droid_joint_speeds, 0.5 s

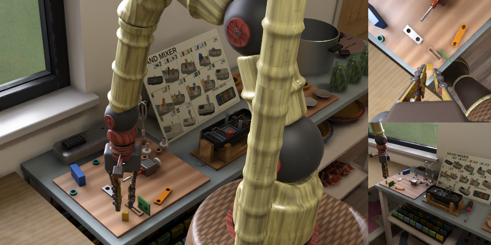R joints 2 25 43 99 -2 13 48, 487 -18 84, 0 -1 -100, -75 -66 1, 19. Torso joints 377. Base. Camera -300 695 1038, 53 -64 -55, -75 -66 5

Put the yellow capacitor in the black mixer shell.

[0.01, 0.04, -0.05, 0.03, 0.00, -0.02, -0.01, 0.86, 0.000, 0.000, 0.000, 0.000]
